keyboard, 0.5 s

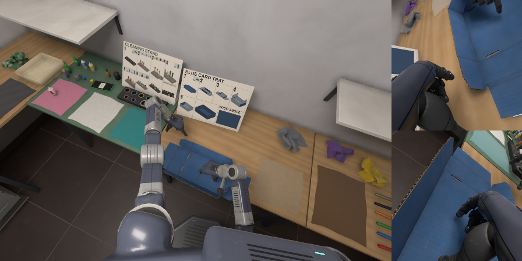R 112 973 284, -1 100 0, -87 -1 49, 48, tips 15 3 125, 15 89 126, 6 43 74, -10 40 66, -21 39 60. L -66 928 524, 0 100 -1, -97 1 24, 71, tips 15 12 123, 15 -105 124, 6 -43 74, -10 -41 66, -21 -39 60. Base. Camera 1004, 4 86 50, 100 -5 0

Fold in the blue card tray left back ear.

R> d19 f15 w18 x1 thumb -2 -1 -1 index 0 2 -1 middle 0 1 0 ring 1 0 0 little 0 0 1 L> a2 f27 s7
